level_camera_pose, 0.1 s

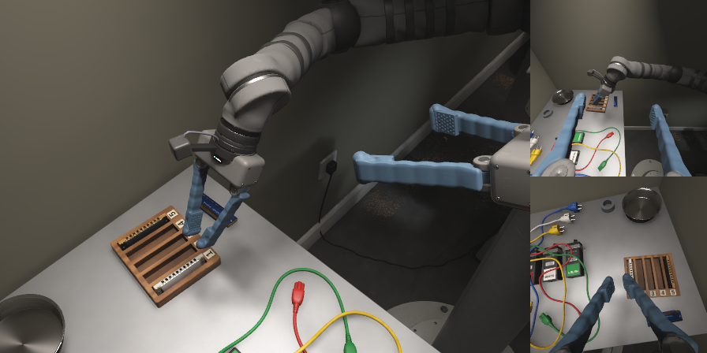R -108 655 453, -37 85 -37, -71 0 71, 17. L 149 390 388, -65 44 62, 73 13 67, 124. Camera 805, -1 75 66, 100 1 0
R473664363463585463429500571017 L537597347435544562573513567124

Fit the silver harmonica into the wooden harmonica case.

R460671359462587467435500576016
